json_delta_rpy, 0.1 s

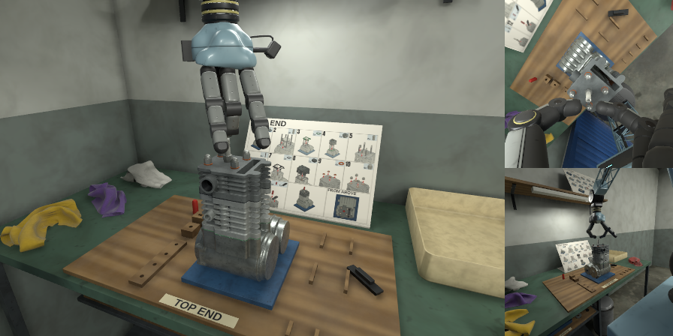R 625 -122 325, 1 -1 -100, -72 -70 0, 21, tips 0 -23 158, 30 125 157, 0 21 160, -30 124 158. Base. Camera 204 -407 442, 82 45 -35, 48 -88 -1

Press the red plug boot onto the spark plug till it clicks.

{"arm": {"position": {"x": 10.1, "y": 14.2, "z": 8.1}, "rotation": {"roll": 0.0, "pitch": 0.0, "yaw": 0.2}}}
